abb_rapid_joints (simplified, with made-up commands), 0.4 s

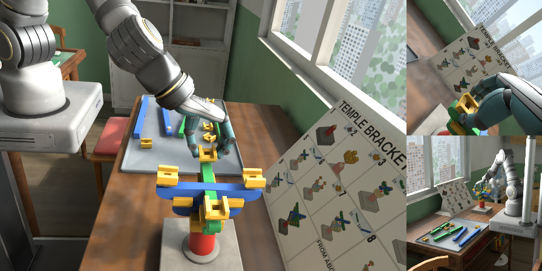R joints 29 19 -16 108 -115 -34 84, 464 -260 209, 10 -8 -99, 99 4 10, 28, tips 13 19 105, 20 59 105, 5 59 105. Torso joints 588. Base. Camera 398 -684 493, 11 85 -51, 99 -7 10
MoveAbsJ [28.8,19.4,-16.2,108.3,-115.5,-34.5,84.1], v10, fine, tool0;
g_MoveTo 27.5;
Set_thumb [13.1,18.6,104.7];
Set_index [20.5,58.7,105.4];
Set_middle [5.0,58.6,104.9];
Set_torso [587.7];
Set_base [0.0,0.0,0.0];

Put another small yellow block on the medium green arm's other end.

MoveAbsJ [28.6,20.5,-16.8,106.3,-117.5,-36.5,86.4], v20, fine, tool0;
g_MoveTo 30.0;
Set_thumb [13.1,17.5,104.6];
Set_index [20.4,59.8,105.4];
Set_middle [5.0,59.7,104.9];
